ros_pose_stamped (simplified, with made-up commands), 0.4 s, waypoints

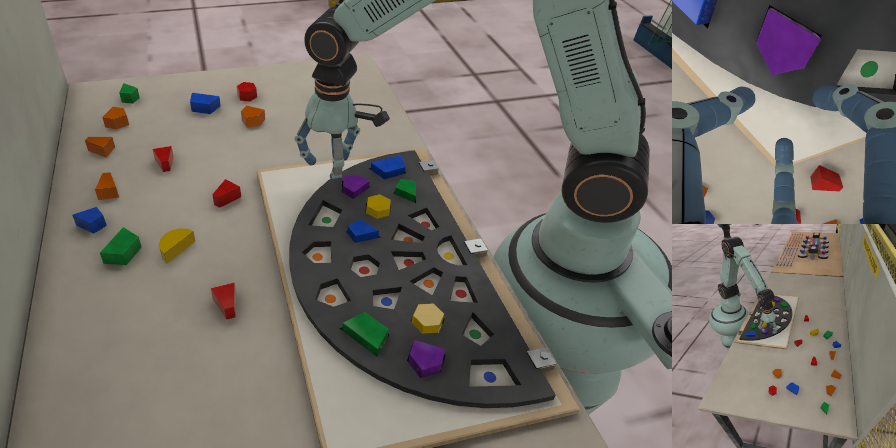R 362 -263 78, 0 -1 -100, 87 50 0, 55, tips 0 -35 147, 31 18 147, -30 18 147. Base. Camera 576 585 742, -19 -70 -69, -97 24 2
pose: {position: {x: 0.3623, y: -0.2629, z: 0.0782}, orientation: {x: 0.499, y: 0.866, z: -0.004, w: 0.004}}
gripper: {position: 0.0546}
thumb: {thumb_x: 0.0000, thumb_y: -0.0353, thumb_z: 0.1465}
index: {index_x: 0.0307, index_y: 0.0177, index_z: 0.1466}
middle: {middle_x: -0.0302, middle_y: 0.0179, middle_z: 0.1468}
base: {forward: 0.0000, left: 0.0000, turn_left: 0.000}

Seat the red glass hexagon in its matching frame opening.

pose: {position: {x: 0.4729, y: -0.3213, z: 0.0715}, orientation: {x: 0.663, y: 0.748, z: 0.000, w: 0.000}}
gripper: {position: 0.0548}
thumb: {thumb_x: 0.0000, thumb_y: -0.0346, thumb_z: 0.1465}
index: {index_x: 0.0309, index_y: 0.0177, index_z: 0.1466}
middle: {middle_x: -0.0304, middle_y: 0.0181, middle_z: 0.1468}
base: {forward: 0.0000, left: -0.0005, turn_left: 0.000}
